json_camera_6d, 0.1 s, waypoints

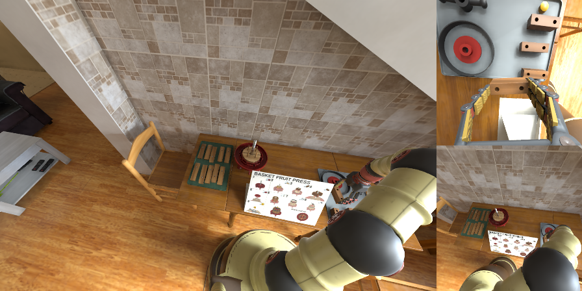R 711 284 887, -3 66 75, -6 75 -66, 87. Base. Camera 1750, 0 -61 -79
{"arm": {"position": [0.711, 0.284, 0.887], "rotation": [0.997, 0.072, -0.017, -0.065, 0.750, -0.659], "gripper": 0.087}, "base": [0.000, 0.000, 0.000]}

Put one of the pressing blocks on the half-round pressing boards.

{"arm": {"position": [0.639, 0.192, 0.928], "rotation": [0.999, 0.050, 0.011, -0.030, 0.738, -0.674], "gripper": 0.077}, "base": [0.001, 0.001, 0.000]}
